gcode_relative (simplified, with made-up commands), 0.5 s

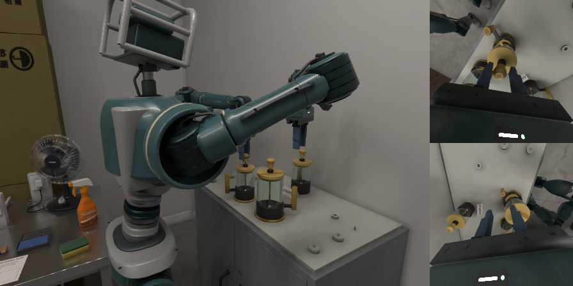R 487 -108 281, 0 0 -100, -93 -36 0, 37. L 420 114 196, -2 -11 -99, 89 45 -7, 35. Base. Camera -146 -695 487, 46 86 -23, 88 -48 -2

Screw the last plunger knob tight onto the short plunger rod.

T2 G91 G1 X-1.3 Y-2.9 Z1.3 A4.3 B5.1 C59.3 S35.3
